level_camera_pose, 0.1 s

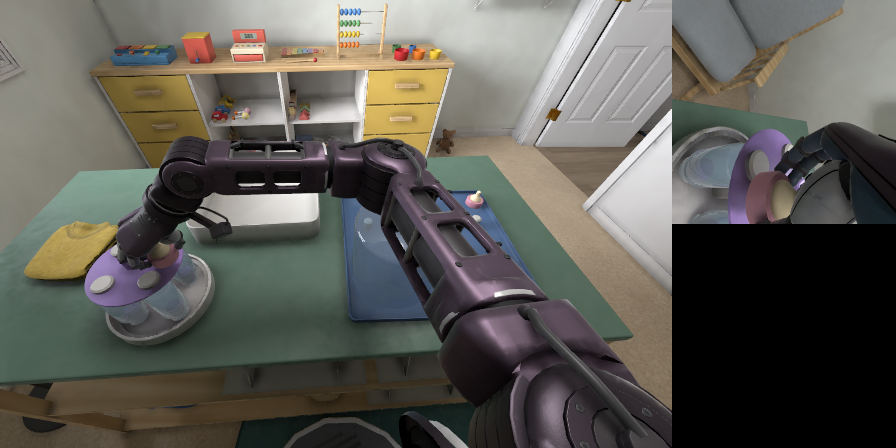R -300 370 274, -27 91 32, -77 0 -64, 40, tips 13 12 105, 18 64 105, 3 64 105, -11 58 102, -23 59 91. Base. Head -24 47. Camera 550, 0 73 68, 100 0 0
R425592319473591532423500436040t500500500i500500500m500500500r500500500l500500500 B500500500 E500500

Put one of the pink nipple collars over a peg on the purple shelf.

R418595313472591531425500434025t500514498i499494499m500496499r500501500
